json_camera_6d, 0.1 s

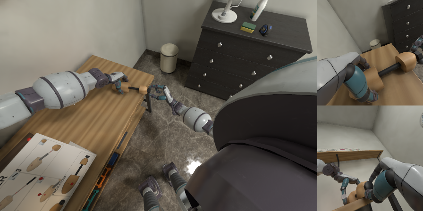R -55 -105 869, -99 -14 7, 11 -92 -38, 16, tips 21 33 153, 23 83 154, 9 55 79. L -253 -137 884, 13 48 87, -18 87 -45, 75, tips 21 -11 153, 30 -105 155, 6 -107 155. Base. Camera 749, 0 -46 -89
{"right": {"position": [-0.055, -0.105, 0.869], "rotation": [-0.114, 0.370, -0.922, 0.105, -0.918, -0.381], "gripper": 0.016, "thumb": [0.021, 0.033, 0.153], "index": [0.023, 0.083, 0.154], "middle": [0.009, 0.055, 0.079]}, "left": {"position": [-0.253, -0.137, 0.884], "rotation": [0.975, 0.101, -0.197, -0.182, 0.872, -0.454], "gripper": 0.075, "thumb": [0.021, -0.011, 0.153], "index": [0.030, -0.105, 0.155], "middle": [0.006, -0.107, 0.155]}, "base": [0.000, 0.000, 0.000]}

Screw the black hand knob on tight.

{"right": {"position": [-0.055, -0.104, 0.869], "rotation": [-0.054, -0.117, -0.992, 0.170, -0.980, 0.106], "gripper": 0.000, "thumb": [0.025, 0.056, 0.146], "index": [0.026, 0.061, 0.147], "middle": [0.009, 0.055, 0.079]}, "left": {"position": [-0.253, -0.137, 0.884], "rotation": [0.975, 0.100, -0.196, -0.181, 0.873, -0.454], "gripper": 0.060, "thumb": [0.024, -0.051, 0.147], "index": [0.030, -0.081, 0.152], "middle": [0.007, -0.092, 0.152]}, "base": [0.000, 0.000, 0.000]}
